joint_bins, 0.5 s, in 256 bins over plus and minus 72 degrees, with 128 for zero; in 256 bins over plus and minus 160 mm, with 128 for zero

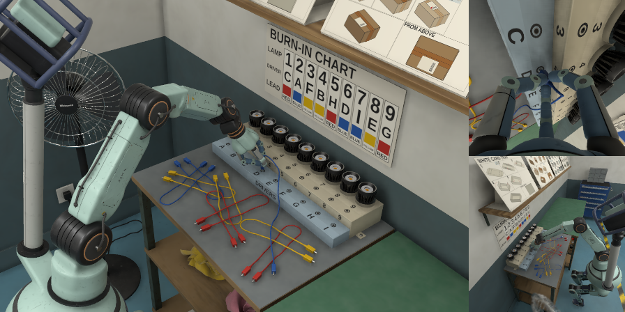R joints -14 24 87 -39 38 76, 629 71 77, 47 -24 -85, 68 -51 52, 6, tips 0 -8 143, 12 5 144, -12 5 144. Torso joints 119. Base. Camera -354 -1086 1161, 49 65 -57, 80 -60 0

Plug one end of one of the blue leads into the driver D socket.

128 129 128 128 128 128 0 128 127 129 128 128 128 128 128 128 128 128 128 128
